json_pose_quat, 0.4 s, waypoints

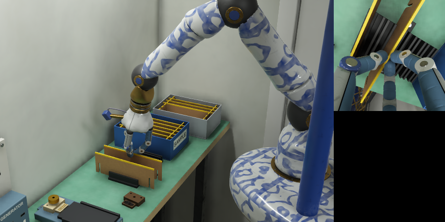R 464 266 81, 16 6 -99, 36 -93 0, 5, tips 0 -11 147, 9 5 147, -8 5 147. Base. Camera -520 1029 808, 67 -61 -43, -67 -74 2
{"arm": {"position": [0.464, 0.266, 0.081], "rotation": [0.015, -0.979, -0.183, -0.085], "gripper": 0.005, "thumb": [0.000, -0.011, 0.147], "index": [0.009, 0.005, 0.147], "middle": [-0.008, 0.005, 0.147]}, "base": [0.000, 0.000, 0.000]}

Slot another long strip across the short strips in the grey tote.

{"arm": {"position": [0.464, 0.266, 0.093], "gripper": 0.000, "thumb": [0.000, -0.001, 0.142], "index": [-0.005, -0.003, 0.139], "middle": [0.005, -0.003, 0.139]}}
